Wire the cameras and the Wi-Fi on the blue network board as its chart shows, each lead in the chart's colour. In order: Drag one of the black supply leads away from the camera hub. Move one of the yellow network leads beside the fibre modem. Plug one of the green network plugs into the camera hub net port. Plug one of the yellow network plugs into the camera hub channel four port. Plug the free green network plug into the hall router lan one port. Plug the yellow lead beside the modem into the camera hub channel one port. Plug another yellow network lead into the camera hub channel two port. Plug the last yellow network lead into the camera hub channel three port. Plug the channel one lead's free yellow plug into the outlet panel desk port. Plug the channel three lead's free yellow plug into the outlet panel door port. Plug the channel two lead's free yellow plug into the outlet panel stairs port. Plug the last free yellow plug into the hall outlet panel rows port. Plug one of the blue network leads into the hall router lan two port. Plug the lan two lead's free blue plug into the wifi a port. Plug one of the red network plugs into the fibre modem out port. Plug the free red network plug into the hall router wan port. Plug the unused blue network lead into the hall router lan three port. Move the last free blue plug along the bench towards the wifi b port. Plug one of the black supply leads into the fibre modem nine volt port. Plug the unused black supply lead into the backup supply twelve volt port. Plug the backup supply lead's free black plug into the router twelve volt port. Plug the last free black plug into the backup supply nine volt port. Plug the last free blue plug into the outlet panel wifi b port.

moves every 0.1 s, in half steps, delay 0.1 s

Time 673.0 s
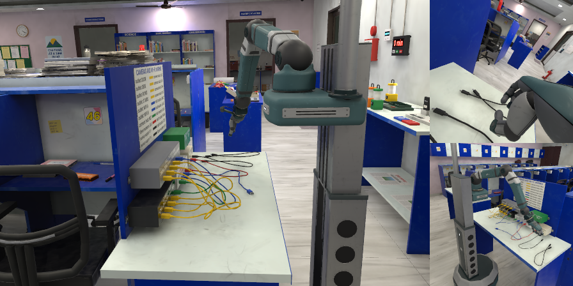C514 R510600696475597502508500600009t517530606i518564608m506544574e537476619

B521500503
hold
hold
hold
hold
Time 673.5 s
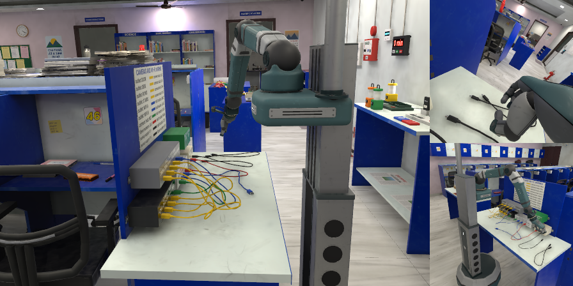C514 R505600696474597502508500600009t517530606i518564608m506544574e531476619

hold
R502504500
R504516500e500518500
R500534500e500536500
R498550500e500550500
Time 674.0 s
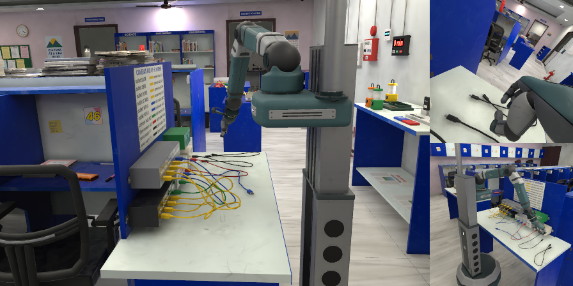C514 R505603696474597502508500600009t517530606i518564608m506544574e532478620

R500556500e500554502
R502554500e500554502
R498550500e498550500
R498546498e500546500
R500536498e500536498
